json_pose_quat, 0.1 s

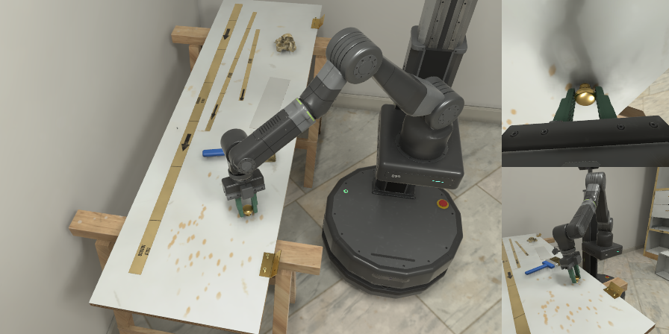R 426 -502 759, 22 13 -97, -50 87 0, 31. Camera 1179 -291 1876, -62 -16 -76, -20 98 -4
{"arm": {"position": [0.426, -0.502, 0.759], "rotation": [0.126, -0.257, 0.958, 0.036], "gripper": 0.031}}

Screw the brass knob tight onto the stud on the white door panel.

{"arm": {"position": [0.426, -0.503, 0.778], "rotation": [0.126, -0.251, 0.959, 0.035], "gripper": 0.000}}
